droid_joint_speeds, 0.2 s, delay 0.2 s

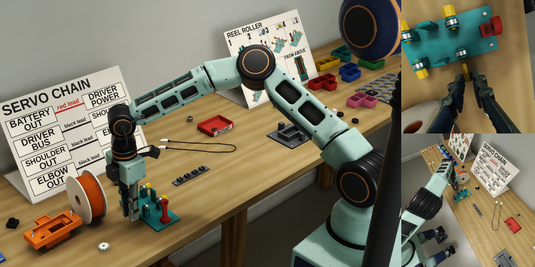R joints 3 60 54 79 131 -67 151, 550 268 48, -1 -1 -100, -100 7 1, 17. Torso joints 361. Camera -405 972 995, 60 -61 -51, -71 -70 0

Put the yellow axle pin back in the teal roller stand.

[0.01, -0.01, 0.00, 0.01, 0.00, 0.01, 0.00, 0.94, 0.000]
